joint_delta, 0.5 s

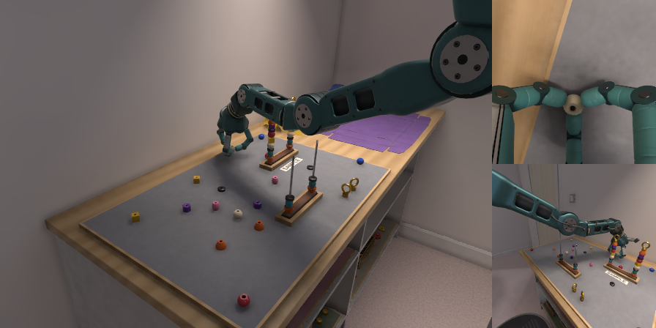R joints 20 55 37 5 -43 166, 712 -231 29, 15 -12 -98, -97 17 -17, 19, tips 0 -18 136, 15 9 136, -15 9 136. Torso joints 599. Base. Camera 45 607 510, 53 -73 -44, -80 -59 2

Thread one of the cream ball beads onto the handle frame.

R499502494500504500485t500502498i496498498m504498498 T509 B500500500
